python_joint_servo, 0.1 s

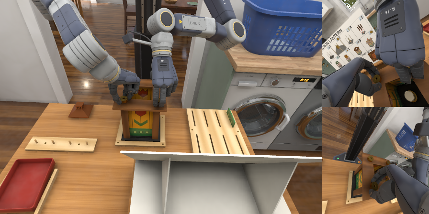R joints 8 71 -81 39 103 -98 -118, 503 -54 188, 1 0 -100, -85 52 -1, 19, tips 17 29 124, 24 63 125, 6 64 125, -10 42 57, -22 41 51. L joints 27 47 -82 97 12 -87 69, 503 58 188, 0 -1 -100, -99 -15 0, 20, tips 15 -29 124, 23 -64 125, 6 -64 125, -10 -42 56, -22 -42 51. Torso joints 755. Base. Camera 973 46 577, -74 4 -67, 0 100 6
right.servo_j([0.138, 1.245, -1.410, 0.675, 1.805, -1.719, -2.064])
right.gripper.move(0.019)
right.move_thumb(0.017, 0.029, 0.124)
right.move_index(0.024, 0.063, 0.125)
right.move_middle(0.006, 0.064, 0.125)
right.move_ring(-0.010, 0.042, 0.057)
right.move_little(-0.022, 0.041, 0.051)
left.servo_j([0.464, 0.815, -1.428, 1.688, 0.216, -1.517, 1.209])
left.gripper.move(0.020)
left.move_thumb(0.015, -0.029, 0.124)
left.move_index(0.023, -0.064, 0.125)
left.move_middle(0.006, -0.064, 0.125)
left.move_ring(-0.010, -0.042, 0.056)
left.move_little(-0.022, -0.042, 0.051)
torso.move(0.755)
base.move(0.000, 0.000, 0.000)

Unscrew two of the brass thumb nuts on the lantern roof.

right.servo_j([0.024, 1.275, -1.426, 0.539, 1.769, -1.829, -2.298])
right.gripper.move(0.023)
right.move_thumb(0.017, 0.027, 0.124)
right.move_index(0.024, 0.066, 0.125)
right.move_middle(0.006, 0.067, 0.125)
right.move_ring(-0.010, 0.041, 0.058)
right.move_little(-0.021, 0.041, 0.052)
left.servo_j([0.330, 0.802, -1.347, 1.623, 0.139, -1.691, 1.406])
left.gripper.move(0.023)
left.move_thumb(0.015, -0.028, 0.124)
left.move_index(0.023, -0.067, 0.125)
left.move_middle(0.006, -0.067, 0.125)
left.move_ring(-0.011, -0.042, 0.057)
left.move_little(-0.022, -0.040, 0.052)
